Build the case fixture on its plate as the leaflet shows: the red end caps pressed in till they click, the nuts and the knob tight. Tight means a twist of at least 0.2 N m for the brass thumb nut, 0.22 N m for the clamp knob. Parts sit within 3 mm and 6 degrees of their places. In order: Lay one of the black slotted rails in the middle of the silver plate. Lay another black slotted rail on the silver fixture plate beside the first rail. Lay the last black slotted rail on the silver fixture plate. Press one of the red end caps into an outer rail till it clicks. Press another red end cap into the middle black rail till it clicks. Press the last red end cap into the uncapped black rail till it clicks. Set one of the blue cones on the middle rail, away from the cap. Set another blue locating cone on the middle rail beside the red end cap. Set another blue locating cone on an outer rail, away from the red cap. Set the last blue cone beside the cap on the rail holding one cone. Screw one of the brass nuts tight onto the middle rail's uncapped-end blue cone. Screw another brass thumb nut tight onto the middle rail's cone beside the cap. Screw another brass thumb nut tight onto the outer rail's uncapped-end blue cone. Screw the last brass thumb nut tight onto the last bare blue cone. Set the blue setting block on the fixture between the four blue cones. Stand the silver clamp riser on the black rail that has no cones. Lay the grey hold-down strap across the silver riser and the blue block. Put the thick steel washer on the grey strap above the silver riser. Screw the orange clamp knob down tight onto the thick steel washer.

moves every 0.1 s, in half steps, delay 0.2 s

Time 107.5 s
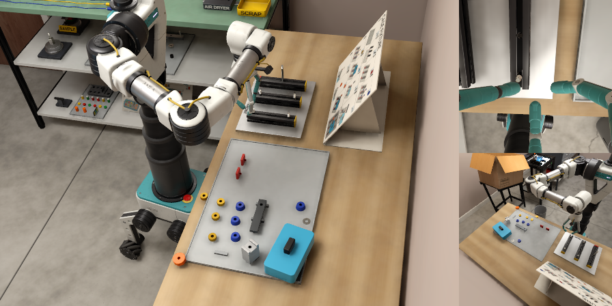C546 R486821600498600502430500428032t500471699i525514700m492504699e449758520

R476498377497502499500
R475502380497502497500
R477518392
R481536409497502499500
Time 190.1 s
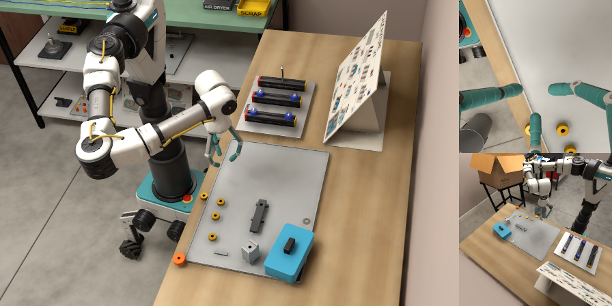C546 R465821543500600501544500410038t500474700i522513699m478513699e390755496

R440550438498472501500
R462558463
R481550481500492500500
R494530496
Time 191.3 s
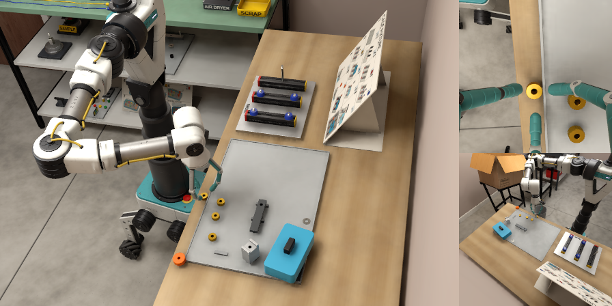C546 R450835525501600503565501424038t500474700i522513699m478513699e365754498

R502522506
R499512504
hold
Ri501500501
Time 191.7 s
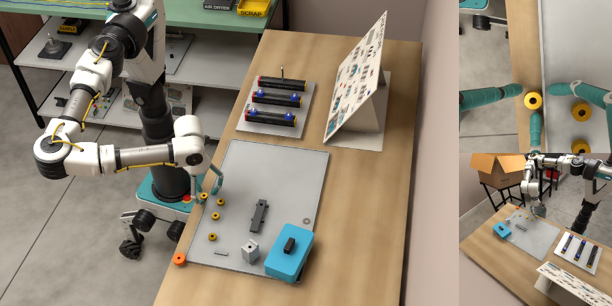C546 R451841526502600506565503424038t500474700i522513699m478513699e365755498

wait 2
R496500501t500506500i497498501m504498501
R494502500t500511500i492495501m509495501
Rt500511500i491495501m510494500
R492502501t500505500i490494500m505497500
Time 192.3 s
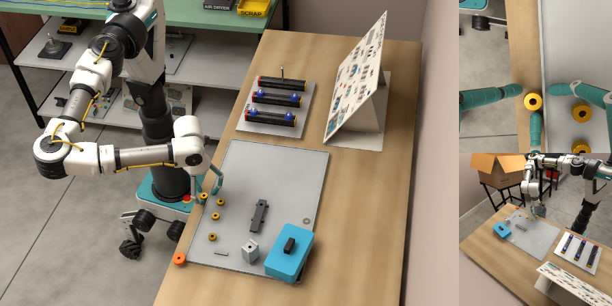C546 R451841526503600506565503424037t500476700i521513699m478513699e364755498

Rt500504498i493496497m505496497
Rt500510496i485491494m513492494
Rt500516494i478488491m520487491
Rt500516494i482490494m520486492
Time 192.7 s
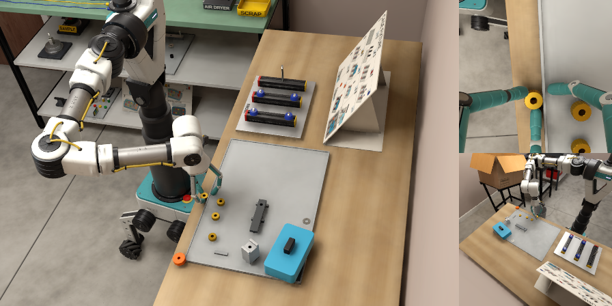C546 R451840526504600506565502424028t500483700i521512701m483510700e363755498

Rt500516494
Ri484489494m519486492
hold
Rt500515495i483488494m518485492
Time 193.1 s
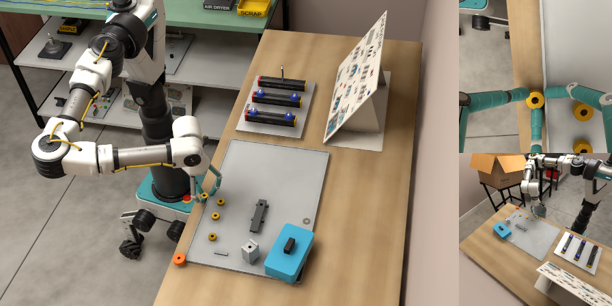C546 R450841526503600506565503424022t500485698i516510698m486510699e363755498

hold
R498498501
R496484501
R499464503
R503432509498496501500i484487494m517484492
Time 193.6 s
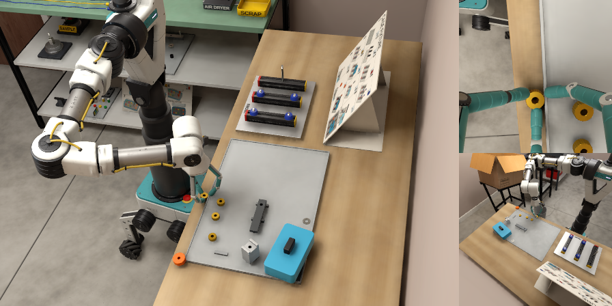C546 R450840526503600506565503424022t500485698i516510698m486510699e363755498

R513406519498494501500t500514495i493496497m512484493
R531402540498486501500t500508498i496499499m510496497e537488489
R549414561500478500500t500509498i494498499m511496497
R562442580497472499500t500494504i508505506m494506505
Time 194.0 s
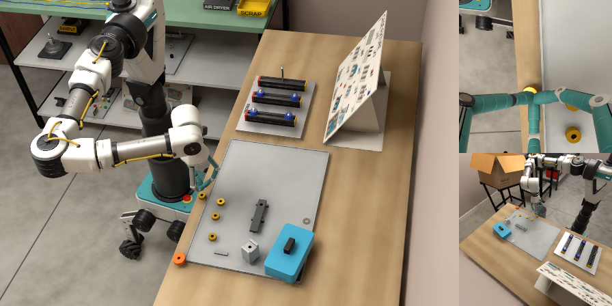C546 R451829527503600506567502426000t500493696i503501694m495500695e364754498

R550470563498478501500t500493503m493504504
hold
R506496511500496500500
hold
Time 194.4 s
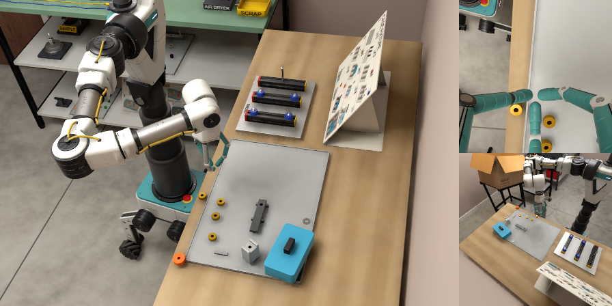C546 R461820539502600505577502436011t500488699i510506699m490506699e379753496

hold
R489498493498490501500t500496500i503502500m497502500
R476500481496480501500t500491500i508505500m492505500
R456504465494462500500t500490500i508505500m492505500
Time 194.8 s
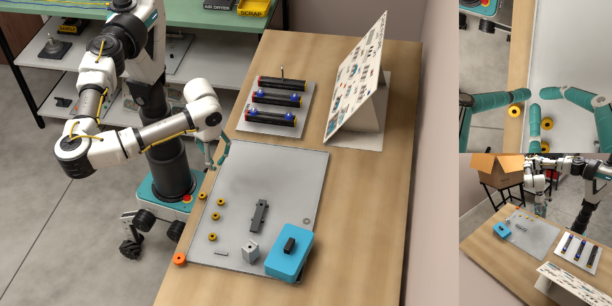C546 R461820539502600505577502437013t500487699i511506700m489506700e381754496

R443514452494450500500t500494500i506504500
R440538449494448500500
R447560457494454502500
R465564472496470501500
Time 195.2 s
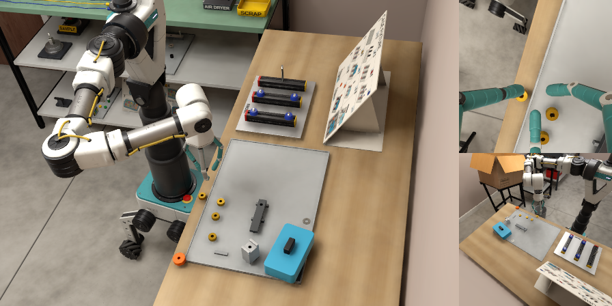C546 R453821532501600502590500456033t500477699i520511700m480511700e373753497

R483552487
R495530498
R499512503498498501500
hold
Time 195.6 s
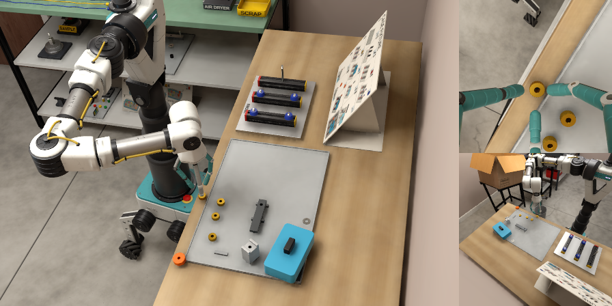C546 R448832526500600501596500472033t500477699i520512700m480511700e364753498

hold
hold
R499512503
R499526503
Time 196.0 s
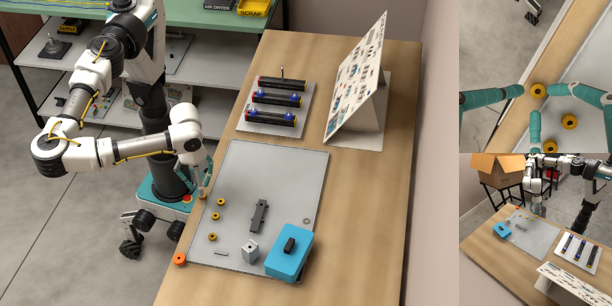C546 R448833526500600500596500473033t500477699i520512700m480511700e364753498

R499536503
R499536504
R501528504
R499522504
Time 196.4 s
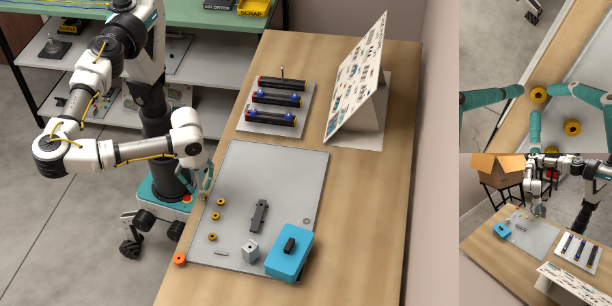C546 R448838526500600500596500473033t500477699i520512700m480511700e364754498

hold
R499504503
hold
hold
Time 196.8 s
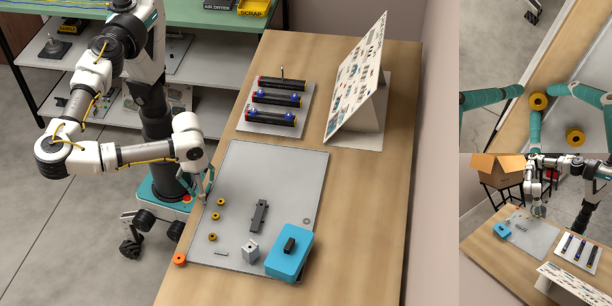C546 R448842526500600500596500473033t500477699i520512700m480511700e365755498

R501498502t500505500i495497500m505497500
Rt500510500
R503498501t500505500i495497500m505497500
Rt500505500i495497500m505497500
Rt500503499i494496498m507497498
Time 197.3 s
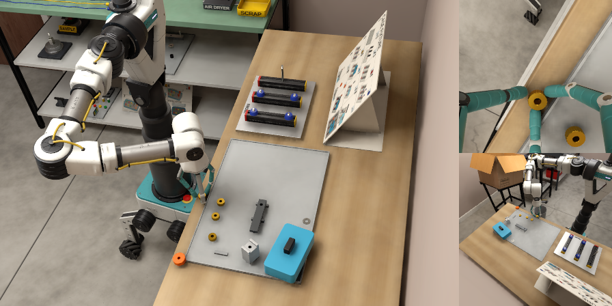C546 R448842526500600500596500473023t500484699i517510700m484509700e365755498

Rt500510496i486492494m514493494
Rt500515494i479489491m521489491
Rt500515494i478489491m521488491
hold
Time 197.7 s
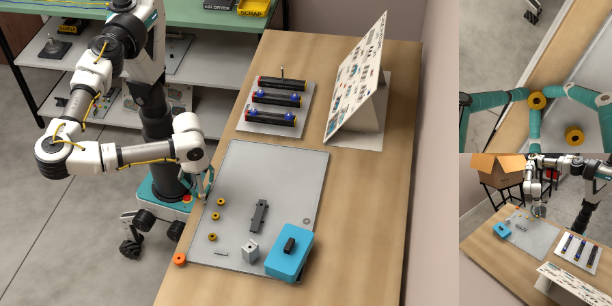C546 R448842526500600500596500473019t500485699i515508700m486508699e365755498

Ri479488491
hold
Rt500508498i485491494m515492494
hold
